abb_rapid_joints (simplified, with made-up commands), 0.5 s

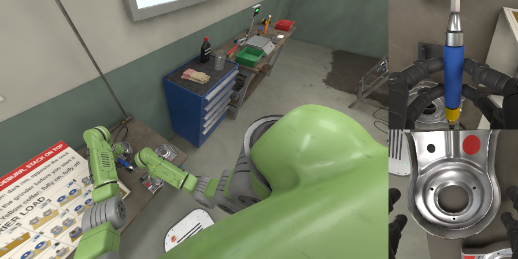R joints -27 7 6 85 138 122 147, 438 -13 33, 0 0 -100, 95 30 0, 124, tips 19 -70 147, 18 70 147, -18 70 147, -18 -69 147. L joints -10 18 30 55 133 131 78, 580 108 136, 0 0 -100, -42 91 0, 16, tips 19 16 146, 18 -16 146, -18 -16 146, -18 16 146. Torso joints 831. Base. Camera 95 -43 850, 49 -35 -80, -57 -82 0
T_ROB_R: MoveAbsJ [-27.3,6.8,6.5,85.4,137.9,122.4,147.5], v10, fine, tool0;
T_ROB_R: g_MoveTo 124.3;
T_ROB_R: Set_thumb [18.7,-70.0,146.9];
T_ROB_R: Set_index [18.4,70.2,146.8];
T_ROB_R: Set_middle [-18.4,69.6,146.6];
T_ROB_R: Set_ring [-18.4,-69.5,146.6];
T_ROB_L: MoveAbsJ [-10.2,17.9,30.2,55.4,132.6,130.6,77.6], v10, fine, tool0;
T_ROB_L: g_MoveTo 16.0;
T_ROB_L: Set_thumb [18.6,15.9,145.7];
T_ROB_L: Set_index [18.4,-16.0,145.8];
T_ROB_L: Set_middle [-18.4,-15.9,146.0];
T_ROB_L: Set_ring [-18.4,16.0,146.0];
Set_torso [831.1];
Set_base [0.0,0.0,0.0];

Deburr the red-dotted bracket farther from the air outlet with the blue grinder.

T_ROB_R: MoveAbsJ [-27.6,7.3,5.1,84.0,139.5,118.7,149.8], v30, fine, tool0;
T_ROB_R: g_MoveTo 110.0;
T_ROB_R: Set_thumb [18.7,-63.6,146.9];
T_ROB_R: Set_index [18.4,61.6,146.9];
T_ROB_R: Set_middle [-18.4,62.7,147.1];
T_ROB_R: Set_ring [-18.4,-63.0,147.0];
T_ROB_L: MoveAbsJ [-10.2,17.9,30.3,55.4,132.5,130.7,77.6], v10, fine, tool0;
T_ROB_L: g_MoveTo 1.2;
T_ROB_L: Set_thumb [18.5,-13.1,129.3];
T_ROB_L: Set_index [18.4,26.0,119.3];
T_ROB_L: Set_middle [-18.4,26.7,117.5];
T_ROB_L: Set_ring [-18.4,-26.3,118.3];
Set_base [0.0,0.1,0.0];
